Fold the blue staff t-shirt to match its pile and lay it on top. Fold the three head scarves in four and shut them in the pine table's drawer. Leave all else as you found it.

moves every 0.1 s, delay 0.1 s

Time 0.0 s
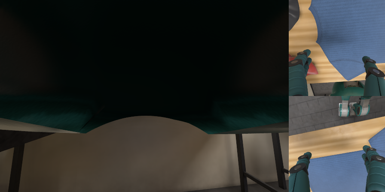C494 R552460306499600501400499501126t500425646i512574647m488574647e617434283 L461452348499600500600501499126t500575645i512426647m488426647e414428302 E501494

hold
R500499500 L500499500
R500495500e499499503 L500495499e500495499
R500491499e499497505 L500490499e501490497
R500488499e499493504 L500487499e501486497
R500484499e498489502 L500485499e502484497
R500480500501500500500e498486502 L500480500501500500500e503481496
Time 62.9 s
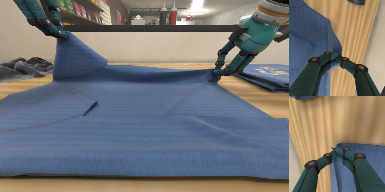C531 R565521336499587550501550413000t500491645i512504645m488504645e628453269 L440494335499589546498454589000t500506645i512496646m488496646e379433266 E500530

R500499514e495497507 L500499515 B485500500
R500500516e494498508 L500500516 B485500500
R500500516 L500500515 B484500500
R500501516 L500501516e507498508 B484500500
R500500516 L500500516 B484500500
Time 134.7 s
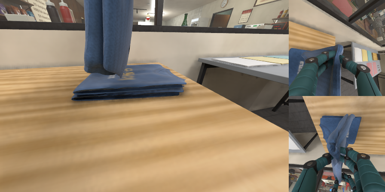C531 R489439314506590542403515483003t500489645i512510645m488507647e557401282 L480439362540569561579441514004t500510645i512490647m488488646e402436290 E500530

R523500507e521500499 L523500507501500499500
R524499507 L523500507500500498500
R524499507 L524500507
R523500507 L523500508501500499500
R523500507500500499500 L523500508501500499500
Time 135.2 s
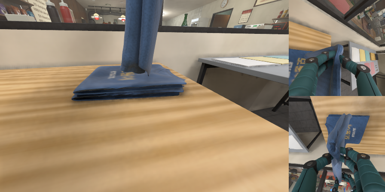C531 R502439318507590543403515483003t500489645i512510645m488507647e569403282 L494439366542567561578439514004t500510645i512490647m488488646e412436295 E500530

R523500507 L523500507500500498500
R523500507500501499500 L523500507
R523499507 L523500507501500499500
R523499507e519502495 L523499507501500498500
R523500507 L523499508
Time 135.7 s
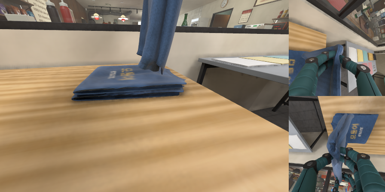C531 R515439322508590543403516484003t500489645i512510645m488507647e580405282 L506439370543566561577437513004t500510645i512490647m488488646e423435299 E500530

R523500507 L523500508
R523500507500500499500 L523501507501500499500
R523499507 L523500507501500498500
R523499507 L523499508
R523500507 L523499508500500498500
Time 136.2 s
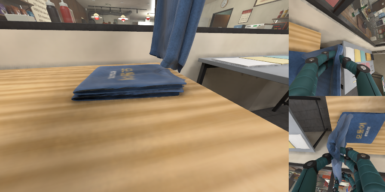C531 R528439326508590543403517484003t500489645i512510645m488507647e590408280 L519439375545565562575435513004t500510645i512490647m488488646e436434301 E500530

R523500507 L523500507
R523500507e515504493 L523500507501500499500
R523499507500500499500e515503492 L523500507501500499500
R522499507e514504493 L522500507
R517500505 L517500506500500499500
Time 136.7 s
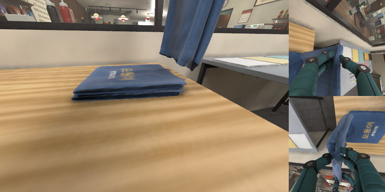C531 R541439330509590543403517483003t500489645i512510645m488507647e599411277 L532439379547563562574434512004t500510645i512490647m488488646e450434301 E500530

R511500504 L511501504
R505499502 L504499502501500499500
L500499500
hold
L500500500
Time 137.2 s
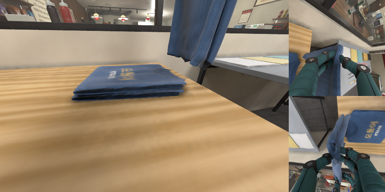C531 R545439332509590543403518484003t500489645i512510645m488507647e603412275 L536439380547563562573433512004t500510645i512490647m488488646e457433300 E500530

hold
hold
hold
hold
hold
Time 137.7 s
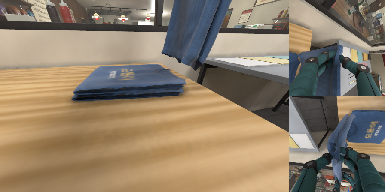C531 R545439332509590543403518484003t500489645i512510645m488507647e603412275 L536439380547563562573433512004t500510645i512490647m488488646e457433300 E500530

hold
hold
L500500500
hold
hold
